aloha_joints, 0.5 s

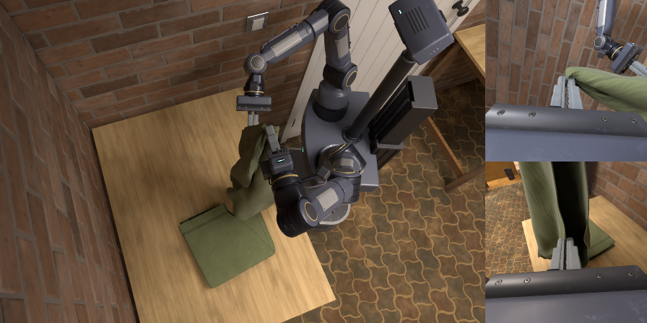R joints -44 30 -13 82 54 55 -84, 427 191 370, -3 89 -46, 100 3 0, 2. L joints 40 25 40 16 54 113 -126, 405 334 658, 26 -96 -8, -20 3 -98, 3. Torso joints 523. Base. Camera 504 750 1448, -4 -39 -92, -100 -4 6
[0.693, 0.429, 0.701, 0.272, 0.934, 1.965, -2.201, 0.03, -0.775, 0.532, -0.220, 1.427, 0.935, 0.962, -1.463, 0.02, 0.523, 0.000, 0.000, 0.000]

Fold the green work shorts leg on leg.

[0.765, 0.369, 0.700, 0.384, 0.948, 1.913, -2.250, 0.00, -0.785, 0.519, -0.235, 1.414, 0.898, 0.964, -1.450, 0.00, 0.523, 0.000, 0.000, 0.000]
